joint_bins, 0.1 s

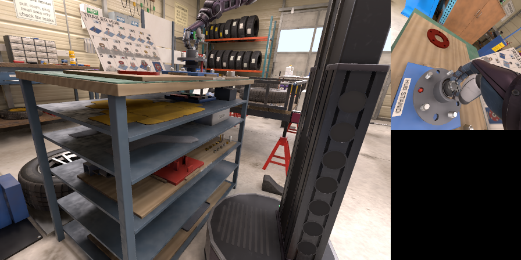R joints 76 63 -108 116 54 -31 24, 436 -167 998, 0 0 -100, 71 70 0, 18, tips 1 25 102, 21 54 105, 4 56 105, -8 36 47, -18 35 43. Torso joints 829. Base. Camera 131 707 891, 28 -91 -30, -95 -31 5

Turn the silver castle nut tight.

128 128 128 128 128 128 128 78 128 125 128 128 130 128 128 130 128 128 128 128 128 128 128 128 128 128 128
